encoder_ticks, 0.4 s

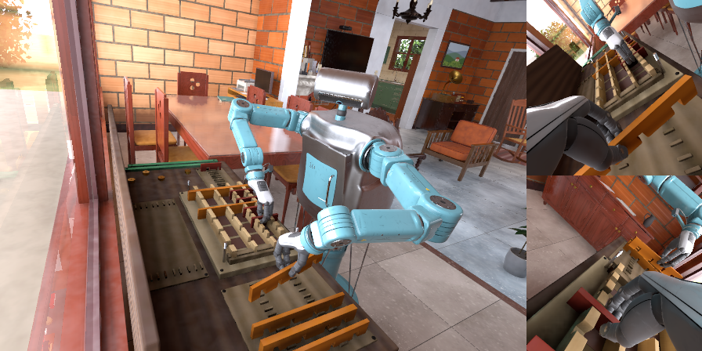R joints 111 15 -112 102 99 -30 -9, 439 71 34, 1 3 -100, 1 100 3, 9, tips 14 34 125, 24 57 125, 7 57 126. L joints 90 68 -75 82 118 -76 -67, 525 374 83, 0 1 -100, -25 97 1, 5, tips 15 -37 124, 24 -57 125, 6 -57 125. Torso joints 202. Base. Camera 907 827 586, -47 -79 -40, -88 46 13
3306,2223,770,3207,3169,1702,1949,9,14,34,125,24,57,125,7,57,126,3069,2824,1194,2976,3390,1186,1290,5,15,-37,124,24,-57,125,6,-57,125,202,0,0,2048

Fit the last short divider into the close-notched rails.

3397,2275,744,3290,3078,1712,2172,16,14,30,125,24,61,125,7,63,126,3084,2889,1176,3252,3171,1395,1836,0,16,-49,120,23,-51,123,6,-51,122,202,0,0,2048
